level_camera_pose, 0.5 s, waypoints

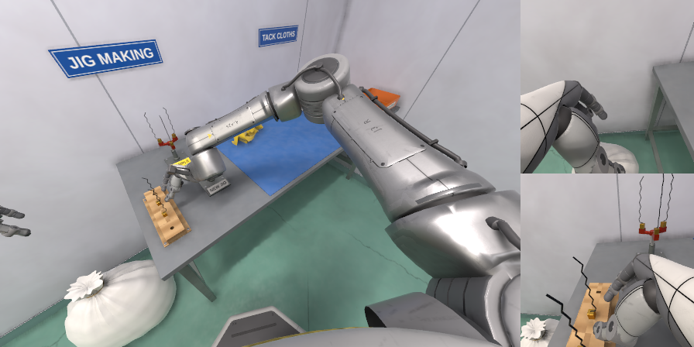R -322 470 372, -56 75 -35, -52 0 85, 20, tips 14 25 134, 16 76 135, 7 47 80, -11 43 71. L -594 391 217, 31 92 26, 84 -13 -53, 49, tips 11 -6 134, 16 -96 136, 7 -47 80, -11 -43 71. Base. Camera 554, 0 71 70, 100 0 0
R420618343444575465448500585020t500500500i500500500m500500500r500500500 L352598304531592526584487447049t500500500i500500500m500500500r500500500 B500500500

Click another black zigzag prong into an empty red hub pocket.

R416619345444575466448500586020 Li500501500
